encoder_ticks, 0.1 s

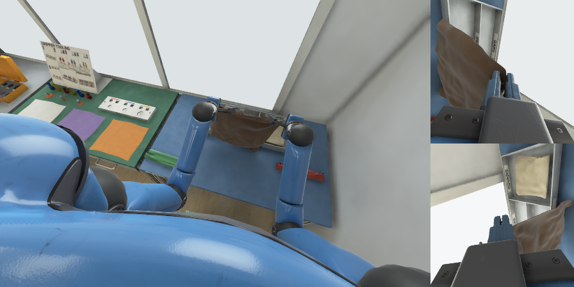R joints -9 10 117 -7 -77 98, 621 -155 320, 77 1 -64, -64 0 -77, 2. L joints -7 10 118 -5 -78 96, 620 170 323, 77 0 -64, 64 0 77, 12. Torso joints 808. Base. Camera 95 20 897, 49 15 -86, 29 -96 0
1945,2159,3384,1972,1170,3158,2,1969,2158,3392,1986,1163,3136,12,808,0,0,2048

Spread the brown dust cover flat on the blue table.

1941,2140,3399,1967,1161,3159,3,1968,2138,3408,1988,1159,3138,6,808,0,0,2048
